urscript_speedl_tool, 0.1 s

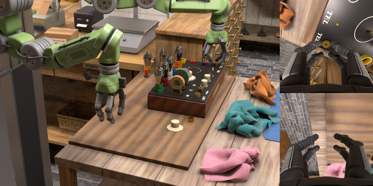R -95 670 1255, 0 100 0, 37 0 93, 40, tips 18 -28 146, 18 28 146, -18 28 146, -18 -28 146. L 329 716 1847, 0 100 7, -99 0 -10, 19, tips 18 17 147, 18 -18 147, -18 -15 147, -18 14 147. Base. Camera 821, 0 43 90, 100 0 0

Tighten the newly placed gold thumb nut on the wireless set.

speedl(in_tool([0.000, 0.000, 0.000, 0.00, 0.00, 0.00]), a=5) # right
rq_move(174) # right
set_thumb([0.000, 0.000, 0.000]) # right
set_index([0.000, 0.000, 0.000]) # right
set_middle([0.000, 0.000, 0.000]) # right
set_ring([0.000, 0.000, 0.000]) # right
speedl(in_tool([0.000, 0.000, 0.000, 0.00, 0.00, 0.00]), a=5) # left
rq_move(219) # left
set_thumb([0.000, 0.000, 0.000]) # left
set_index([0.000, 0.000, 0.000]) # left
set_middle([0.000, 0.015, 0.000]) # left
set_ring([0.000, -0.018, -0.005]) # left
set_base([0.000, 0.000, 0.00])
